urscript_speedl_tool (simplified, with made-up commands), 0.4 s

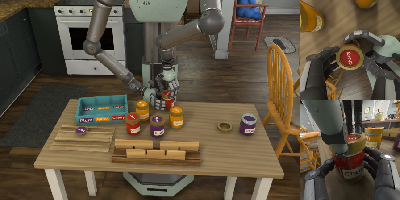R 84 861 1288, 80 8 -60, -60 0 -80, 63, tips 0 -43 145, 23 37 147, 0 38 147, -23 38 146. L 84 800 1290, 3 100 -3, -72 4 70, 64, tips 0 40 144, 23 -34 146, 0 -41 147, -23 -35 146. Base. Camera 1703, -1 55 84, 100 2 0

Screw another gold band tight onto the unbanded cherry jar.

right: speedl(in_tool([0.000, 0.000, 0.000, 0.00, 0.00, 0.00]), a=5)
right: rq_move(157)
right: set_thumb([0.000, 0.000, 0.000])
right: set_index([0.000, 0.000, 0.000])
right: set_middle([0.000, 0.000, 0.000])
right: set_ring([0.000, 0.000, 0.000])
left: speedl(in_tool([-0.001, 0.000, -0.001, 0.00, 0.05, 1.29]), a=5)
left: rq_move(127)
left: set_thumb([0.000, 0.094, 0.028])
left: set_index([0.000, -0.048, 0.011])
left: set_middle([0.000, -0.064, 0.013])
left: set_ring([0.000, -0.051, 0.010])
set_base([0.000, 0.000, 0.000])
